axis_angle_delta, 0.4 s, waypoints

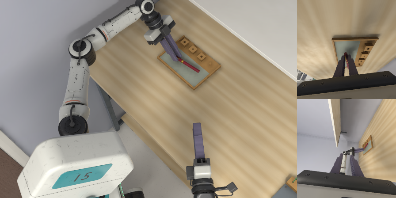R 426 129 253, 24 97 0, 0 0 -100, 30. L 493 545 41, 32 -48 -82, 83 56 0, 13. Camera 229 -317 1404, 6 46 -89, 96 -28 -8

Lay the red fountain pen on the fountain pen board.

right position: 0.0 0.0 0.0; rotation: 0.56 -0.65 -0.52 0.1
left position: 0.0 0.0 -0.8; rotation: 0.50 -0.86 -0.09 0.2; gripper: 0.0
